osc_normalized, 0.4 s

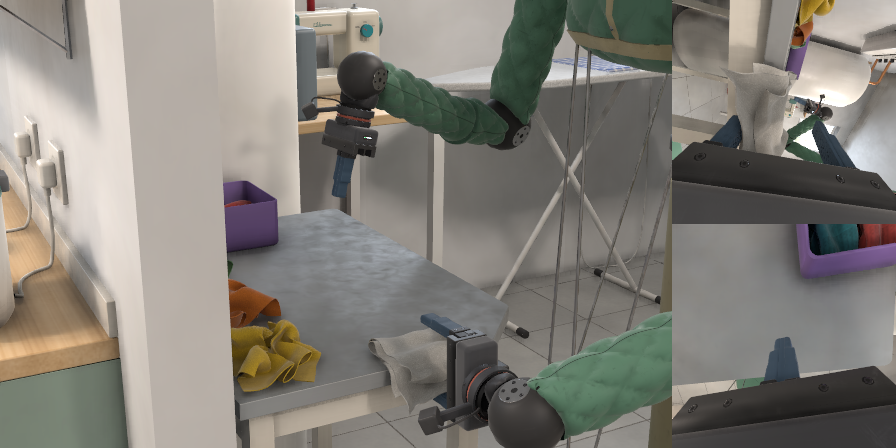R 563 -182 102, 23 6 -97, 26 -97 0, 0. L 587 344 15, 18 -98 -3, 1 -3 100, 83. Base. Camera 1019 1442 560, -25 -92 -30, -96 27 -2

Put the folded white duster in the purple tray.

[0.000, 0.000, 0.000, 0.000, 0.000, 0.000, 1.00, -0.003, 0.005, 0.052, 0.002, 0.007, 0.000, -0.33, 0.000, 0.000, 0.000]
